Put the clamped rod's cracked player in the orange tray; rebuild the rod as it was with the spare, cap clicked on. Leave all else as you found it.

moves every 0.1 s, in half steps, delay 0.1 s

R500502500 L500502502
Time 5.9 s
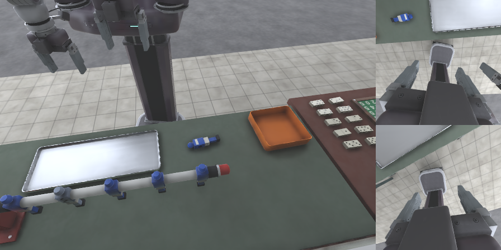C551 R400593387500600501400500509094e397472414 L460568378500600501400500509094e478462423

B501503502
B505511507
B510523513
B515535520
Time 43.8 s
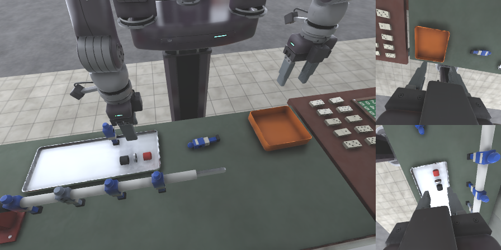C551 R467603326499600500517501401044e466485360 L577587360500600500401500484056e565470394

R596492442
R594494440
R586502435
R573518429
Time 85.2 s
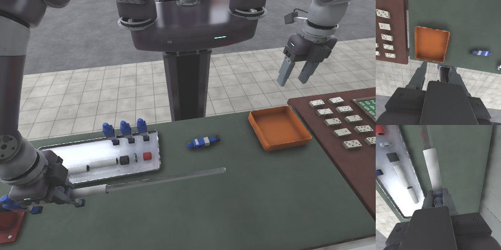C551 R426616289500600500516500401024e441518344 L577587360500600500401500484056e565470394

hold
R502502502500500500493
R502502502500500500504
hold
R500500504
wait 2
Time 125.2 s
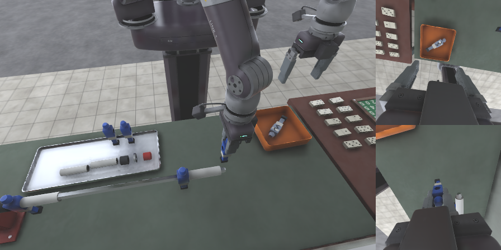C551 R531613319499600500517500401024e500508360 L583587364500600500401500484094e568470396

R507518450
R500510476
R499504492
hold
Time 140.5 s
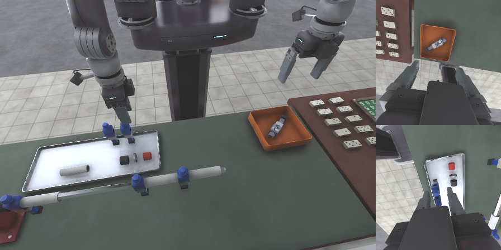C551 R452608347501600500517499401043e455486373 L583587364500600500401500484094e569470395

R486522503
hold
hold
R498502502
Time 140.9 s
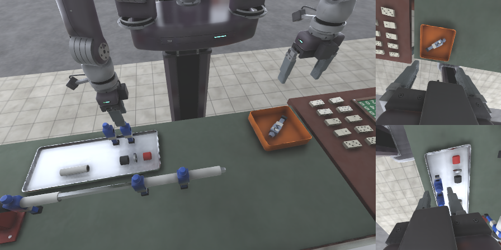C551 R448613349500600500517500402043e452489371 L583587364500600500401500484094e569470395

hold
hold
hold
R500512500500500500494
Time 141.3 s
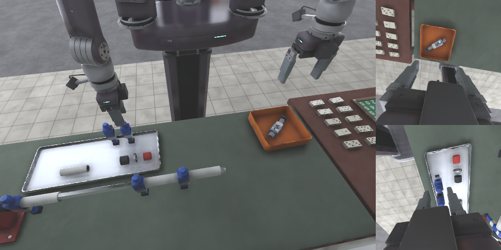C551 R448613349500600500517500402043e452489371 L583587364500600500401500484094e569470395

R500526500
R500546500
R500560500
R500554500
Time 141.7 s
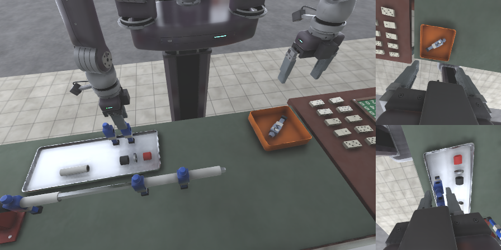C551 R448621349500600500517500402037e451496366 L583587364500600500401500484094e569470395

R500536500e499532490 Le500500498
R500518500
hold
hold
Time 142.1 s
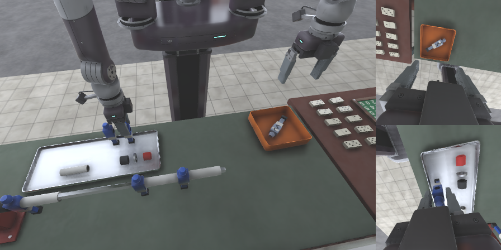C551 R448626349500600500517500402037e450500364 L583587364500600500401500484094e569470395

R500500502500500500481
hold
hold
hold
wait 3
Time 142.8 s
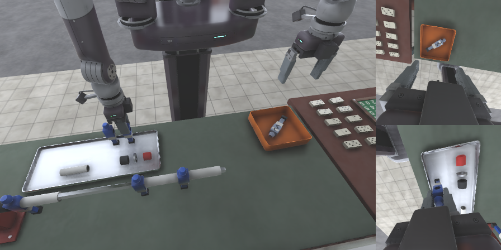C551 R448626349500600500517500402024e450500364 L583587364500600500401500484094e569470395

hold
R500502500500500500493
R500502500500500500504
hold
hold
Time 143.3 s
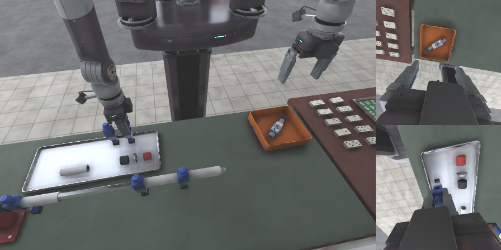C551 R448626349500600500517500402024e450500364 L583587364500600500401500484094e569470395

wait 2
R502486502
R508466501
R524442498
R545430493500500500500
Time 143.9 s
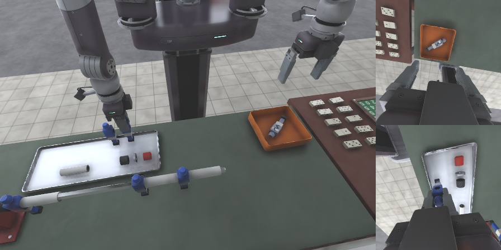C551 R450619348500600500517500401024e453494367 L583587364500600500401500484094e569470395

R571444483
R594470474
R606490467
R609500465
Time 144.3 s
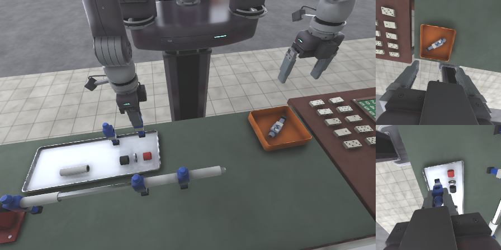C551 R467611343499600500517500401024e465489370 L583587364500600500401500484094e569470395

R611504465
R611504465
R611502465
R609502465
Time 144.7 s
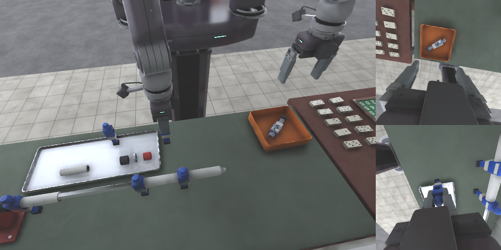C551 R486611337499600500517500401024e475491367 L583587364500600500401500484094e569469395

R608502467
R608502467500502496500
R609502465
R609504465
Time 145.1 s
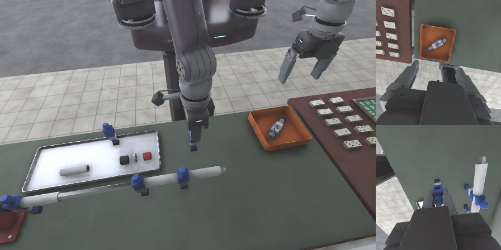C551 R511611329499600500516501401024e490498364 L583587364500600500401500484094e569469395

R605506459
R597508450
R575516433
R549522421
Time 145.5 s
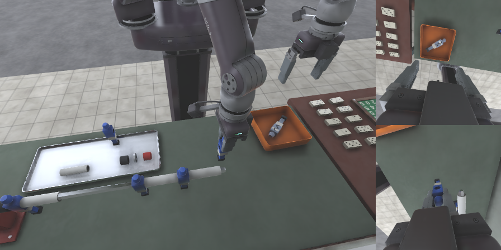C551 R530613319499600501516501401024e500508359 L583587364500600500401500484094e569469395

R523522429
R507516450
R500510474
hold
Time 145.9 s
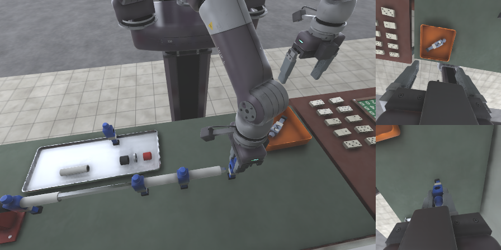C551 R534616308500600501516501401024e501518353 L583587364500600500401500484094e569469395

hold
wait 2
R490500499
R478500499
R472500498
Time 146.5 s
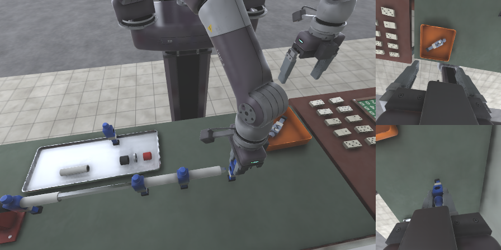C551 R533616307500600500516500401024e501518353 L583587364500600500401500484094e569470395

R470500496
R462500496
R452500495
R452502493
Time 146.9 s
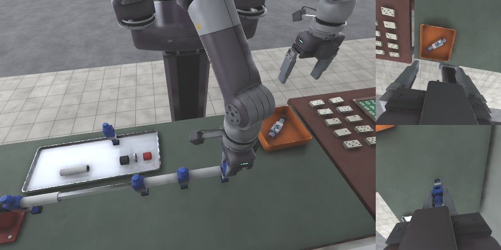C551 R527616306500600500516500401024e498516353 L583587364500600500401500484094e569470395

R462502496
R478502499
hold
hold
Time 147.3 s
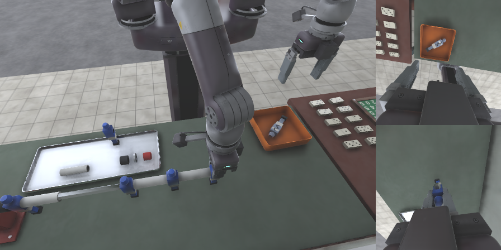C551 R519616305500600500516500401024e493514352 L583587364500600500401500484094e569470395

hold
R500502502500500500515
hold
hold
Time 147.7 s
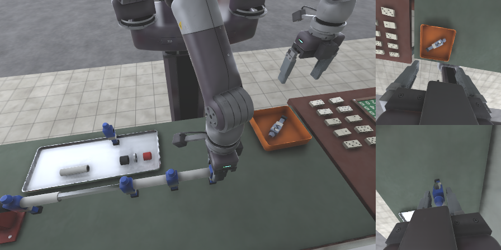C551 R519616305500600500516500401039e494514352 L583587364500600500401500484094e569470395

R498500500
R498498500
R498484502
R500466504
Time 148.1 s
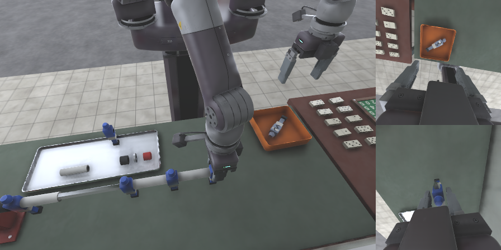C551 R519616305500600500516500401039e493514351 L583587364500600500401500484094e569470395

R498442506
R493426516
R477438539
R460466562500500500503
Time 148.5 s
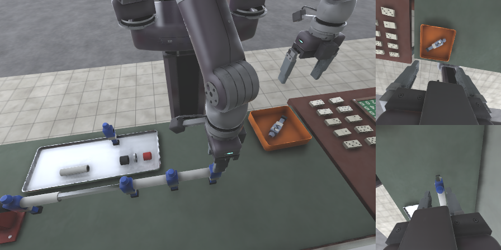C551 R517602308500600500516500401039e491502357 L583587364500600500401500484094e569470395

R436496564
R414514555
R402526534
R395532517
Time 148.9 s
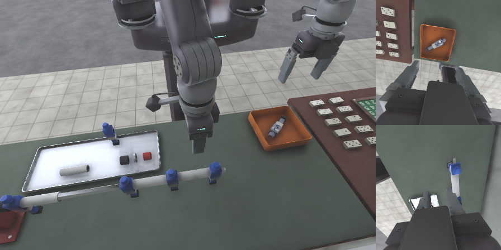C551 R502603319501600499516499401042e482494362 L583587364500600500401500484094e569470395

R393532507
R391534505
R392532503
R391534505
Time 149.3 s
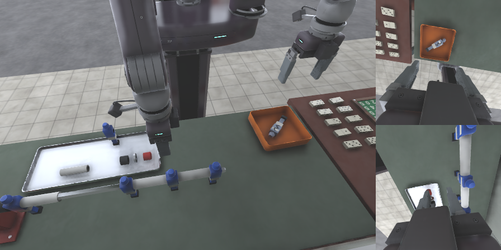C551 R480610320501600500516500401042e471495359 L583587364500600500401500484094e569470395

R391532505500500504500
R391532505
R392532503
R392534503
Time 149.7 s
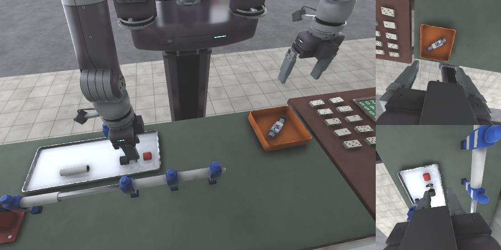C551 R458616320501600500516500401042e458499356 L583587364500600500401500484094e569470395

R392532503e436530498 Le500500498
R389532505
R389532505
R391534505
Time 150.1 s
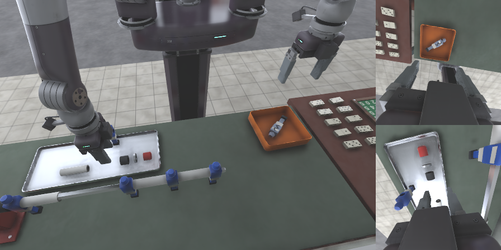C551 R439621321501600500516500401042e448503356 L583587364500600500401500484094e569469395

R391534505
R394536503
R400544503
R412552502
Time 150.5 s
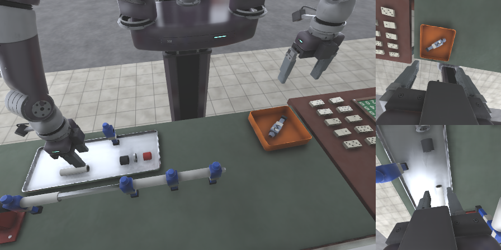C551 R417629321501600500516500401042e434511355 L583587364500600500401500484094e569469395

R440550500
R466540498
R486522499
hold
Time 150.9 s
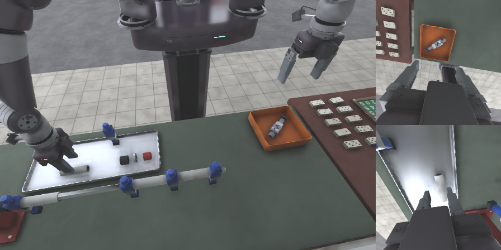C551 R406638321501600500516500401042e425521355 L583587364500600500401500484094e569469395

hold
hold
hold
R501516492500498500494
R501532486
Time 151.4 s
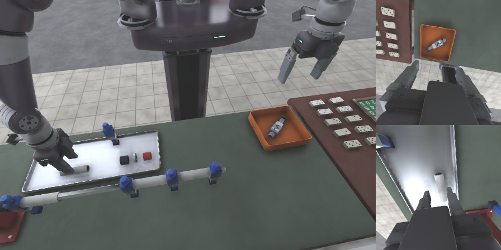C551 R406638321500600500516500401042e425522355 L583587364500600500401500484094e569469395

R503542488
R500540494
R500526500
hold
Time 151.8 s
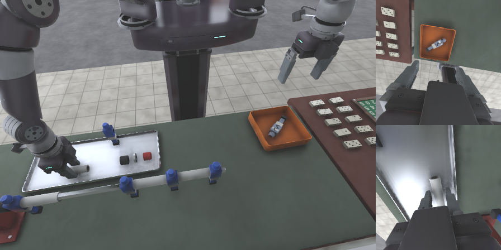C551 R406646319501600500517500402036e425531352 L583587364500600500401500484094e569469395

hold
R500500500500500502482
hold
hold
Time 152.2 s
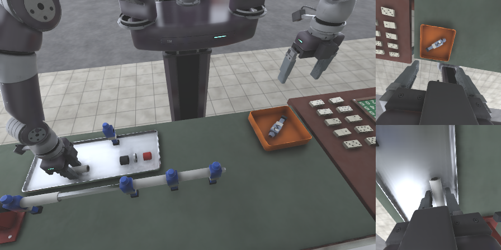C551 R406646318500600500517500401023e425531352 L583587364500600500401500484094e569469395

hold
R500502502500500500494
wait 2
R504484502
R508462503
R524434504
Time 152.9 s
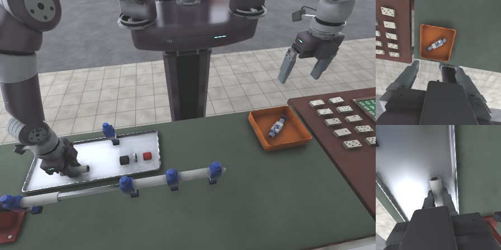C551 R407644318499600500517500401023e426527353 L583587364500600500401500484094e569469395

R546418505
R578432505500500498500
R602460505
R616482504
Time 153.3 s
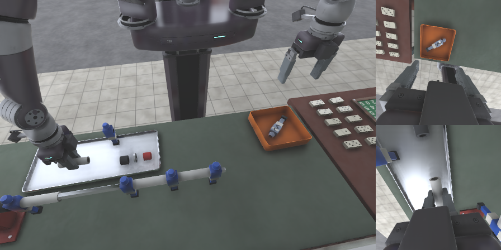C551 R418630319499600499517500401023e435513354 L583587364500600500401500484094e569469395

R620490504
R622492504
R622492504
R622492504
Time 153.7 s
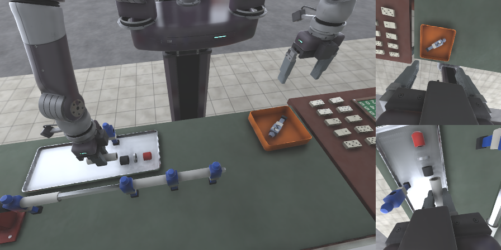C551 R442627320499600500517500401023e451508353 L583587364500600500401500484094e569469395

R622494504
R622492504
R622492504
R622492504
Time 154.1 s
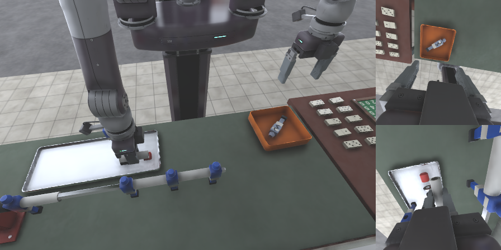C551 R467625321499600500517500401023e466506354 L583587364500600500401500484094e569469395

R622492504
R620492506
R622492506500502496500
R622492504
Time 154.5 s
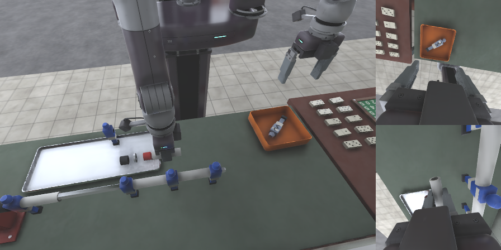C551 R491623322498600500517500401023e482506356 L583587364500600500401500484094e569469395

R622492504
R620492504
R620492504
R620492500
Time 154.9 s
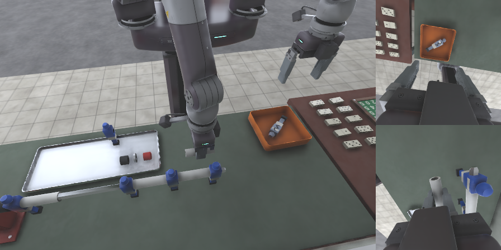C551 R515621322499600500516500401023e495509359 L583587364500600500401500484094e569469395

R617492492
R595494464
R568496438
R538500434
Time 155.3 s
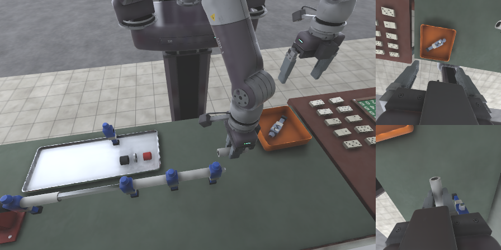C551 R537620318499600500516500401023e505518357 L583587364500600500401500484094e569469395

R513500449
R502500472
hold
R500502500
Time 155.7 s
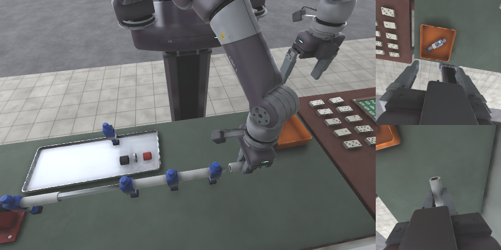C551 R540619309500600500516500401023e505523354 L583587364500600500401500484094e569469395

hold
hold
hold
R488498499
R478498497
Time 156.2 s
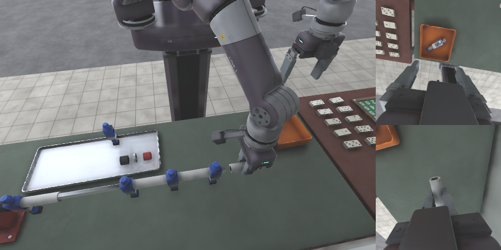C551 R540620309500600500516500401023e505522354 L583587364500600500401500484094e569469395

R472498496
R466500496
R448500493
R428500491
